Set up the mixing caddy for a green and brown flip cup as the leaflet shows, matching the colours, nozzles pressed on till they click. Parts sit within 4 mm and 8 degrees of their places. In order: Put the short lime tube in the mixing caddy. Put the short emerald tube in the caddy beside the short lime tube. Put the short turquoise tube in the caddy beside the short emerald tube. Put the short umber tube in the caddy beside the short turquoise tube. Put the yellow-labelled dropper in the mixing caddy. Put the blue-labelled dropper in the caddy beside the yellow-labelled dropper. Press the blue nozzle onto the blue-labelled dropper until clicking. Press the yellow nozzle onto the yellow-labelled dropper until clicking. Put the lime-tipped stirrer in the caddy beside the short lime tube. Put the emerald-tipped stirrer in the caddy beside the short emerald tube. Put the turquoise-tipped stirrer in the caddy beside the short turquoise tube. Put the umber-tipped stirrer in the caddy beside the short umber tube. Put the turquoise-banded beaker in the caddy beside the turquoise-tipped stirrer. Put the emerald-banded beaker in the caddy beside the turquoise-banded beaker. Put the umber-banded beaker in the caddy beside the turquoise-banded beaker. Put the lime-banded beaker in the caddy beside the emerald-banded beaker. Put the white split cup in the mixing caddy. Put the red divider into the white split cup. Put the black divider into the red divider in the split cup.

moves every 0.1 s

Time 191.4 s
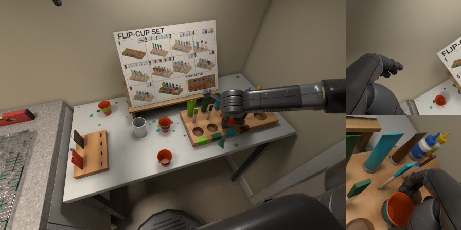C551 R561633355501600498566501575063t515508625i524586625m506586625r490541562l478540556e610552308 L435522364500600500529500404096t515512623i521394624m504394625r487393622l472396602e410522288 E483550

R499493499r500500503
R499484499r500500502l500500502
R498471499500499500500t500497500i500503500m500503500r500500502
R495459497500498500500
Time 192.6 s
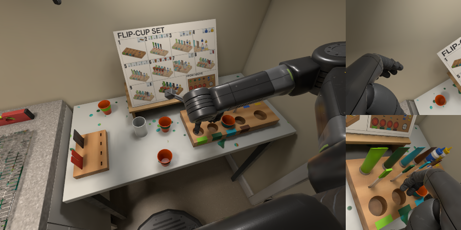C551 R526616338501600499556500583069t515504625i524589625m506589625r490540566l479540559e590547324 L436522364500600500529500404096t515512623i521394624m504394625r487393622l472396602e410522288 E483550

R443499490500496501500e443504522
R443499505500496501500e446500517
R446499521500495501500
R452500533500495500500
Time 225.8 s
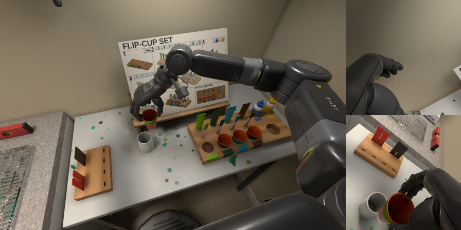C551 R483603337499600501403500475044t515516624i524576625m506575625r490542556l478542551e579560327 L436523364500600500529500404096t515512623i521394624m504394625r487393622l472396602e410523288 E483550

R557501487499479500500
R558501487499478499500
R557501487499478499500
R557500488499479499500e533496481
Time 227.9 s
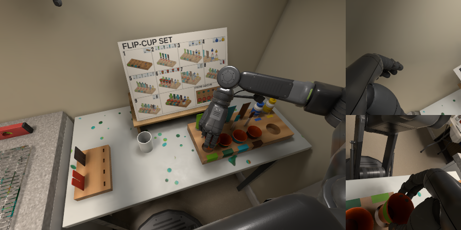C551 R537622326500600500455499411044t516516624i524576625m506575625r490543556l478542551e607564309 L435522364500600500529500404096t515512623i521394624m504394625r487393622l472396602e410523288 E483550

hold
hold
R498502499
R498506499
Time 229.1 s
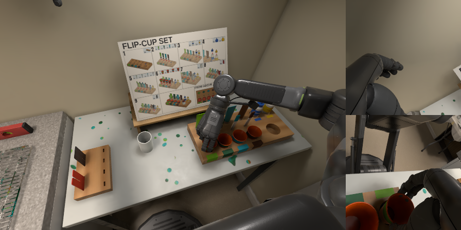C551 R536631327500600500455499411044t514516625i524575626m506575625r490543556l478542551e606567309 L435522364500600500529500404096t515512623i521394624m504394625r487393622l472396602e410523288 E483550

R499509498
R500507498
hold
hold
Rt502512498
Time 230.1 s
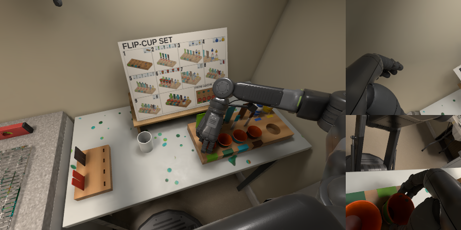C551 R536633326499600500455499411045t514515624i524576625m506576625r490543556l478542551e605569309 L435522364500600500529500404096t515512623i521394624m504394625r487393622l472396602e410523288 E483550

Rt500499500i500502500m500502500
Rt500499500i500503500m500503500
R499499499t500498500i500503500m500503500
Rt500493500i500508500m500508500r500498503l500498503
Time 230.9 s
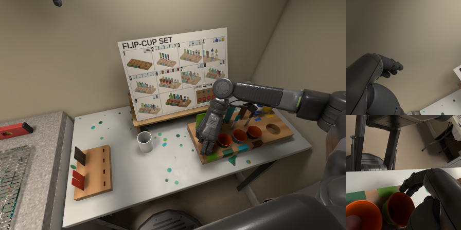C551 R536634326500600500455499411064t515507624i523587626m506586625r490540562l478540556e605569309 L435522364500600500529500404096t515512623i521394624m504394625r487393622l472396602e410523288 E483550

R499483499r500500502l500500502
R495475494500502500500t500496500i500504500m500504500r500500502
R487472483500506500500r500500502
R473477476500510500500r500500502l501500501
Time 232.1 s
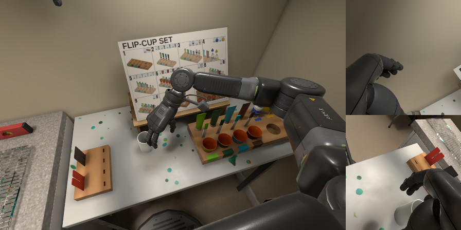C551 R490620327501600500425500434072t515503624i523590626m506590625r490540566l479539560e581570324 L436522364500600500529500404096t515512623i521394624m504394625r487393622l472396602e410523288 E483550

R444495517501512500500
R455500513501510500500
R470507509501508501500
R487511504501505501500
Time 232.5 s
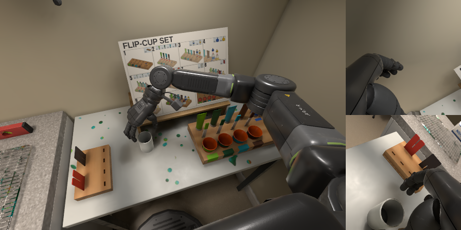C551 R474621332501600500417501444072t515503624i523590626m506590625r490540566l479539560e567571328 L436522364500600500529500404096t515512623i521394624m504394625r487393622l472396602e411523288 E483550

R496507501
hold
hold
R500499499500500500500
R500501499
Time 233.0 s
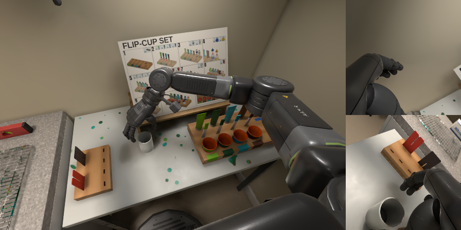C551 R473622332500600500417500445072t515503624i523590626m506590625r490540566l479539560e566572328 L436522364500600500529500404096t515512623i521394624m504394625r487393622l472396602e411523288 E483550

R500509499
R500517499
R500522499
R500521499
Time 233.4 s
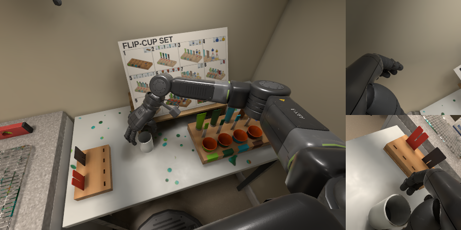C551 R473629332500600500417500445072t515503624i523590626m506590625r490540566l479539560e565575327 L436522364500600500529500404096t515512623i521394624m504394625r487393622l472396602e411523288 E483550

R501513499
hold
hold
R500499499t500503500i500498500m500497500
Rt500506500i500496500m500495500e500497501
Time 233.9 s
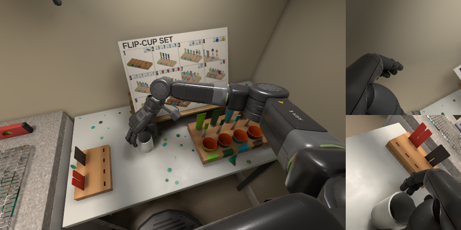C551 R473632332501600500417500445069t515505624i523589626m506589625r490540566l479539560e565576326 L436522364500600500529500404096t515512623i521394624m504394625r487393622l472396602e411523288 E483550

Rm500495500
Rt500505500i500496500m500495500
Rt500505500i500496500m500495500
Rt500505500i500496500m500495500
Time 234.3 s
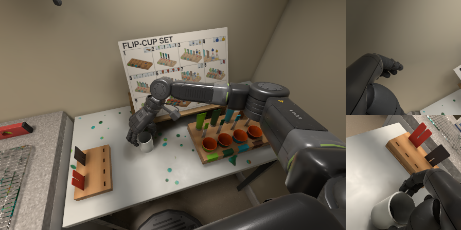C551 R473632332500600500417500445056t515512624i523584626m506582625r490540566l479539560e565576327 L436522364500600500529500404096t515512623i521394624m504394625r487393622l472396602e411523288 E483550

Rt500504500i500496500m500495500
Rt500504500i500495500m500495500
Rt500499500i500495500m500500499
Ri500495500m500501500
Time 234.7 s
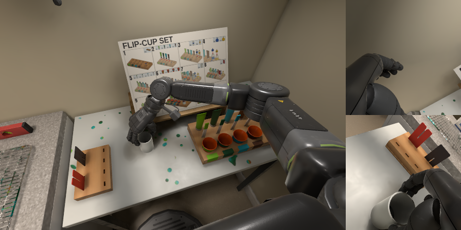C551 R473632332500600500417500445052t515512624i524579626m506580625r490540566l479539560e565576327 L436522364500600500529500404096t515512623i521394624m504394625r487393622l472396602e411523288 E483550

Rt500505500i500499500m500497500
Rt501514499i500496499m500493499r500500498l500501498
Rt502522497i499493499m500490498r500500497l501500497
Rt502521496i499491498m500490497r500500497l501500497
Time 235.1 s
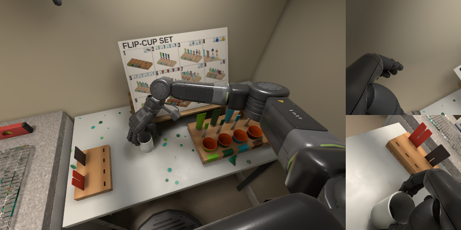C551 R473632332500600500417500445049t515515624i524579625m506579625r490540564l479539557e565576327 L436522364500600500529500404096t515512623i521394624m504394625r487393622l472396602e411523288 E483550

Rt501521496i499489498m500488497r500500497l501501497
Rr500500497l501500498
R500497499i499489499r500500497l500500498
R500489499r500500497l500500498
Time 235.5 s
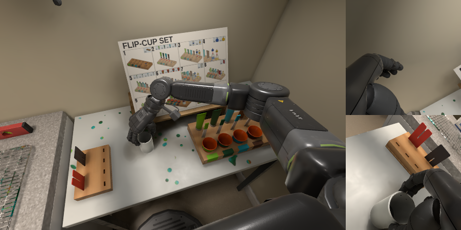C551 R473631332501600500417500445048t515515624i524579625m507578625r491540560l479540554e565576327 L436522364500600500529500404096t515512623i521394624m504394625r487393622l472396602e411523288 E483550

R500477499
R501462499r500501498l500501498
R503451498
R514449496e515474504
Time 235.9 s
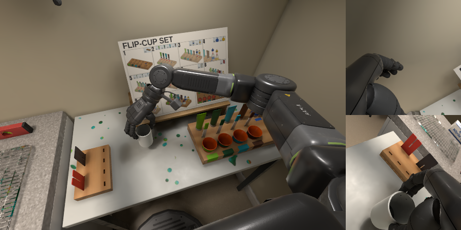C551 R474616332500600500417500445048t515515624i524579625m507578625r491541558l479541552e566570328 L436522364500600500529500404096t515512623i521394624m504394625r487393622l472396602e411523288 E483550

R529456493r499501499l500501499
R545472490
R554487488
R558497487r500501499
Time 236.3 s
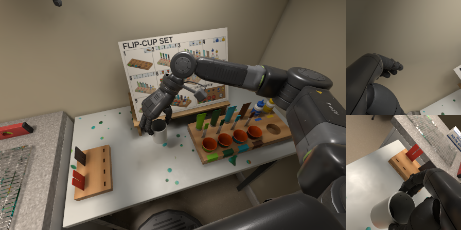C551 R492607329500600501417501445048t515515624i524579625m507578625r490541557l478542551e581564326 L436522364500600500529500404096t515512623i521394624m504394625r487393622l472396602e410523288 E483550

R559499487
R559499487e553493471
R558500487e550489468
R558500488
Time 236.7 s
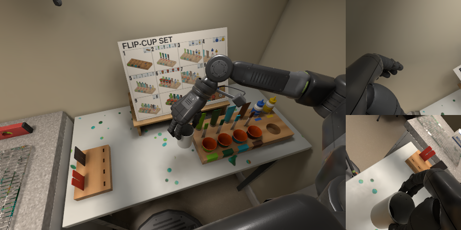C551 R514607324500600501417500445048t515515624i524579625m507578625r490542556l478542551e602562314 L436522364500600500529500404096t515512623i521394624m504394625r487393622l472396602e410523288 E483550

R559499489
R560499493
R560499496
R558499500
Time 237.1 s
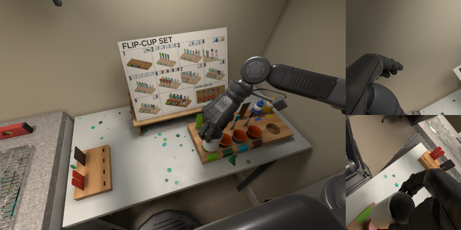C551 R535607322500600500417500445048t515515624i524579625m507578625r490542556l478542551e618557298 L435522364500600500529500404096t515512623i521394624m504394625r487393622l472396602e410523288 E483550

R558499503
R558499507
R559499511
R557499515
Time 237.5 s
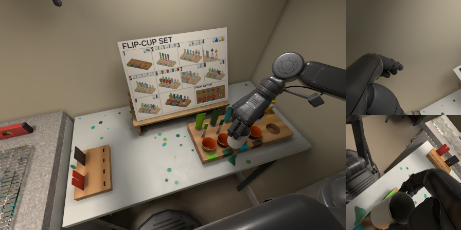C551 R561607325500600500417500445048t515515624i524579625m507578625r490542556l478542551e627551284 L435522364500600500529500404096t515512623i521394624m504394625r487393622l472396602e410523288 E483550

R555499518
R555499522
R553499524
R553499526
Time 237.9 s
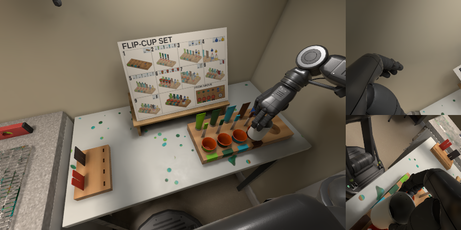C551 R582607334500600500417500445048t515515624i524579625m507578625r490542556l478542551e628549281 L435522364500600500529500404096t515512623i521394624m504394625r487393622l472396602e410523288 E483550

R553499527
R552500527
R551503526
R544513523
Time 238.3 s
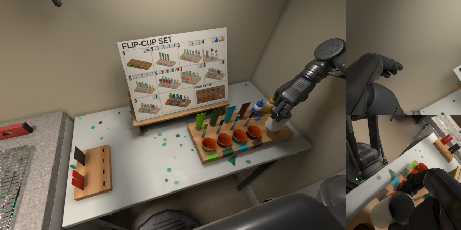C551 R603608344499600500417499445048t515515624i524579625m507578625r490542556l478542551e626552285 L435522364500600500529500404096t515512623i521394624m504394625r487393622l472396602e410523288 E483550

R535523519e488510523
R521527511
R509523505
R501514500
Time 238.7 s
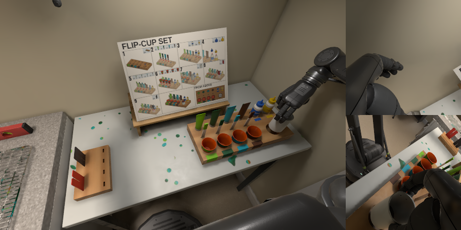C551 R611618348500600500417500445048t515514624i524579625m507578625r490542556l478542551e622555291 L435523364500600500529500404096t515512623i521394624m504394625r487393622l472396602e409523288 E483550

hold
hold
hold
hold
R497499500
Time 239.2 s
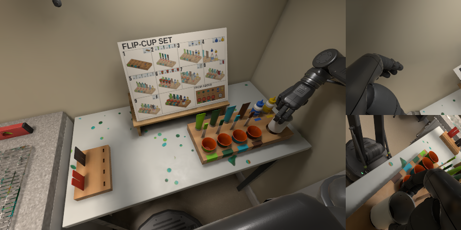C551 R611619349500600500417500445048t515514624i524579625m507578625r490542556l478542551e622556292 L435523364500600500529500404096t515512623i521394624m504394625r487393622l472396602e409523288 E483550

R496500501
R496500500
R498501499
hold
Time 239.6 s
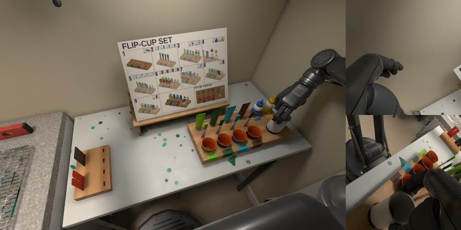C551 R610620349500600500417500445048t515514624i524579625m507578625r490542556l478542551e622556292 L435523364500600500529500404096t515512623i521394624m504394625r487393622l472396602e409523288 E483550

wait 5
R500498498
hold
hold
hold
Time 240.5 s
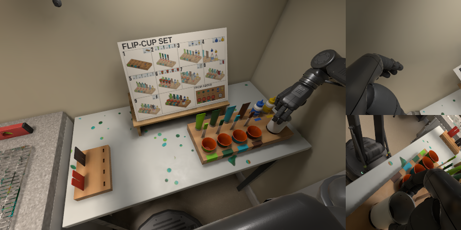C551 R610620349500600500417500445048t515514624i524579625m507578625r490542556l478542551e622556292 L435523364500600500529500404096t515512623i521394624m504394625r487393622l472396602e409523288 E483550

R499499498
R499500498
R499502498
R499504499
R499505499
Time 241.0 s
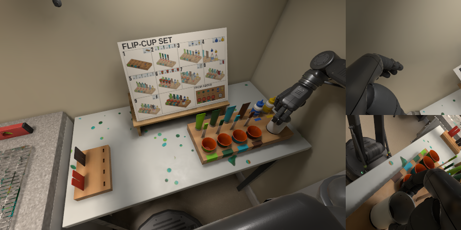C551 R610621349500600500417500445048t515514624i524579625m507578625r490542556l478542551e622556292 L435523364500600500529500404096t515512623i521394624m504394625r487393622l472396602e409523288 E483550

R499506499
R499508499
R499510499
R500512498
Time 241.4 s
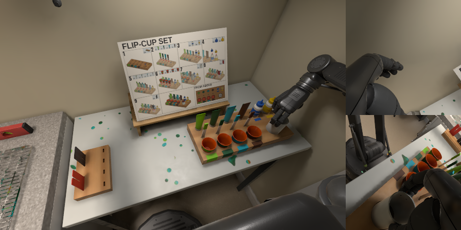C551 R610625349500600500417500445048t515514624i524579625m507578625r490542556l478542551e621557293 L435523364500600500529500404096t515512623i521394624m504394625r487393622l472396602e409523288 E483550

R500511498
R499509499
R499506499
R499503499
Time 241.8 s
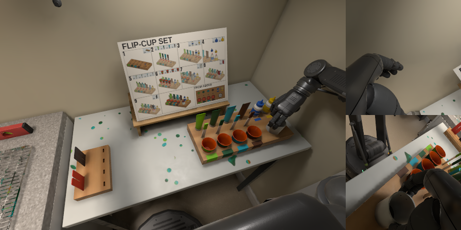C551 R610629349500600500417500445048t515514624i524579625m507578625r490542556l478542551e621559294 L435523364500600500529500404096t515512623i521394624m504394625r487393622l472396602e409523288 E483550

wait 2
Rt500511499i500495500m500494499
Rt500501500i500500501m500499500
Rt500499500i500501500m500501500
Rt500499500i500501500m500502500
Rt500498500i500502500m500502500
Rt500498500i500503500m500503500
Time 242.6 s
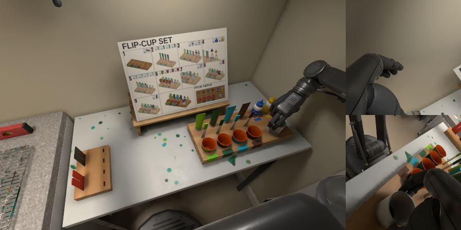C551 R610629349500600500417500445053t515512624i524581626m507580625r490542556l478542551e621559294 L435523364500600500529500404096t515512623i521394624m504394625r487393622l472396602e410523288 E483550

Rt500493500i500508500m500508500r500500503l500499501
Rr500499504l500498505
Rr500497504l500499504
Rr500499505l500499502
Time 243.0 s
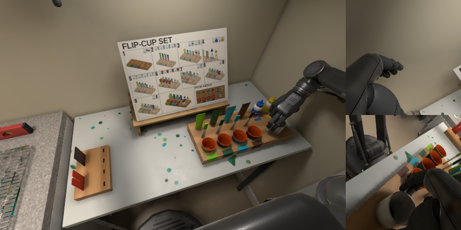C551 R610629349500600500417500445067t515506624i524588626m507588625r490541560l478540555e621559294 L435523364500600500529500404096t515512623i521394624m504394625r487393622l472396602e409523288 E483550

R499493498r500500504l500500502
R499483498r500501503
R498470498t500507500i500497500m500494500r500500503l501499504
R494459498500501500500t500512500i500491500m500489500
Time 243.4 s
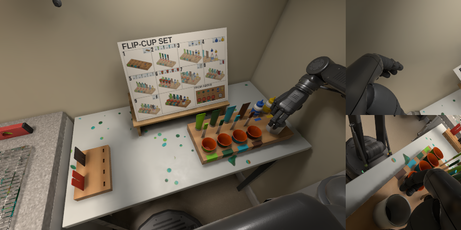C551 R610624349500600500417500445066t515506624i524588626m507587625r490540565l478539558e622557292 L435523364500600500529500404096t515512623i521394624m504394625r487393622l472396602e409523288 E483550

R481461494500502500500t500512500i500490500m500488500
R462475488500503500500t500511500i500490500m500488500
R447490482500503500500t500510500i500488500m500487500
R440497481500503501500t500509500i500487500m500489500
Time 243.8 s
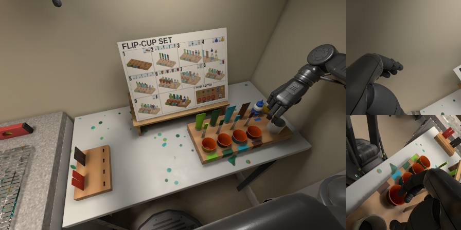C551 R598614345501600500415501447035t515521624i524574626m507570626r490540566l479539560e625553287 L435523364500600500529500404096t515512623i521394624m504394625r487393622l472396602e409523288 E483550

R438498481500503501500t500509500i500493500m500494500
R439499481500503501500t500503500i500494500m500497500
R440499481500503501500t500504500
R439499481500503501500t500503499i499495499m499497499r500500499l500501499
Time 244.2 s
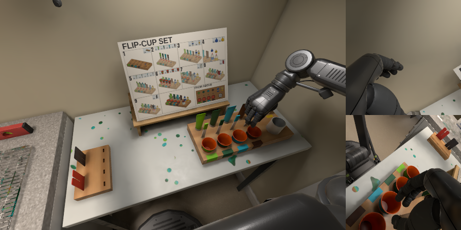C551 R574613338501600500413501451020t515528625i524564626m507564626r490540566l479539560e626553286 L435523364500600500529500404096t515512623i521394624m504394625r487393622l472396602e410523288 E483550

R439499481500503501500t500502500i500499500m499500500r500500499l500501500e495502511
R439499481500503501500r499500500
R439499481500503500500i500501500m500501500r500500501
R439499481500503500500
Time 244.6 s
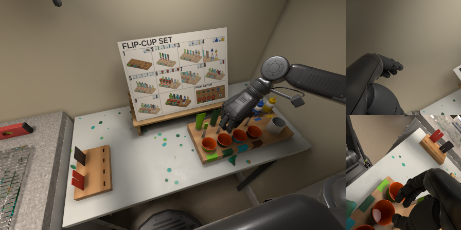C551 R551613331501600500411501454017t515530625i524563626m506563625r490540566l479540560e623555291 L435522364500600500529500404096t515512623i521394624m504394625r487393622l472396602e410523288 E483550

R439499481500503501500
R440498481500503501500
R440499480500503501500
R440499480
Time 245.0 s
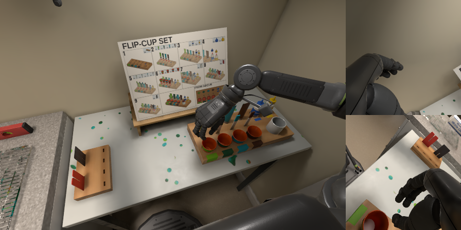C551 R528613324501600500409501458018t515530625i524563626m506563625r490540567l479540560e615560302 L435522364500600500529500404096t515512623i521394624m504394625r487393622l472396602e410523288 E483550

R440499481500503500500e466512533
R440498481500503500500e463511533
R439498481500503501500e457510533
R440499480500503501500e452510531
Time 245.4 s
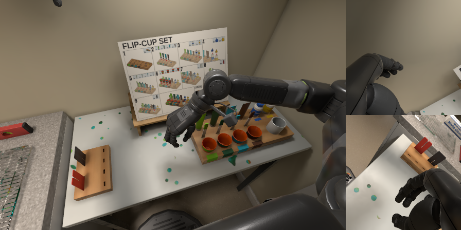C551 R504613317501600499408500461018t515530625i524563626m506563625r490540567l479540560e600565315 L435522364500600500529500404096t515512623i521394624m504394625r487393622l472396602e410523288 E483550

R440499481
R441499481500503500500
R441499481500503500500
R441499481501503501500
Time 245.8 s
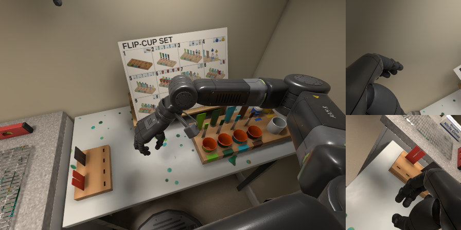C551 R481613311501600499407501464018t515530625i524563626m506563625r490540567l479540560e580568325 L436522364500600500529500404096t515512623i521394624m504394625r487393622l472396602e410523288 E483550

R440499480501503501500
R440499481501503501500e439502510
R440499481500503500500
R441499482500503500500
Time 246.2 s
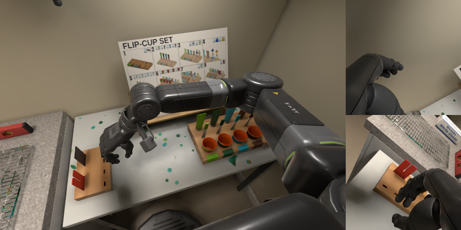C551 R458613304501600499405501468018t515530625i524563626m506563625r490540567l479540560e556570330 L436522364500600500529500404096t515512623i521394624m504394625r487393622l472396602e411523288 E483550

R440499481500503501500
R441499482501503501500
R443499482501503501500
R445499483
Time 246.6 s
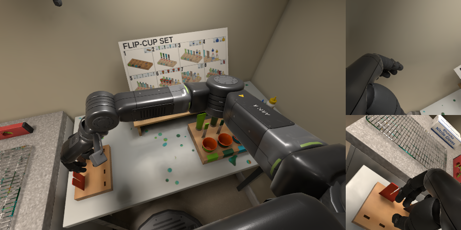C551 R435613297501600499404501472018t515530625i524563626m506563625r490540567l479540560e532570327 L436522364500600500529500404096t515512623i521394624m504394625r487393622l472396602e411523288 E483550

R455504486500502501500
R471510491500502501500
R488512496
R497507499
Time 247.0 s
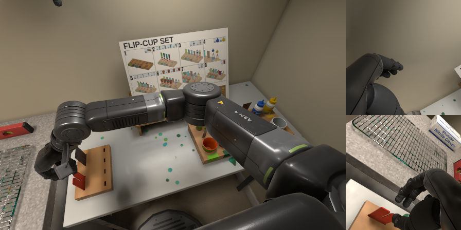C551 R422616292501600499404500474018t515530625i524563626m506563625r490540567l479540560e520572322 L436522364500600500529500404096t515512623i521394624m504394625r487393622l472396602e411523288 E483550

hold
hold
hold
hold
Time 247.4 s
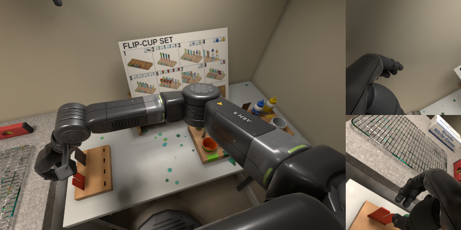C551 R421617293500600499403500474018t515530625i524563626m506563625r490540567l479540560e519572321 L436522364500600500529500404096t515512623i521394624m504394625r487393622l472396602e411523288 E483550

hold
R502499500
R503499500
R503499500
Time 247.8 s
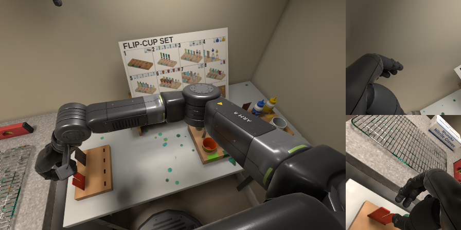C551 R421617293500600499403500474018t515530625i524563626m506563625r490540567l479540560e520573321 L436522364500600500529500404096t515512623i521394624m504394625r487393622l472396602e411523288 E483550

hold
hold
hold
R501509499501500500500e500501500
R501518499
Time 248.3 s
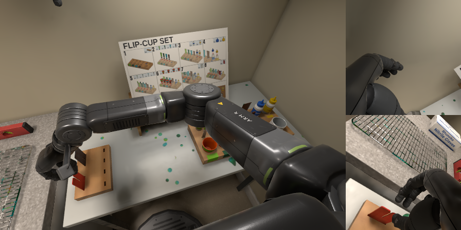C551 R422618293500600499403500474018t515530625i524563626m506563625r490540567l479540560e520573321 L436522364500600500529500404096t515512623i521394624m504394625r487393622l472396602e411523288 E483550

R502523499
R502520499
R502513500
hold
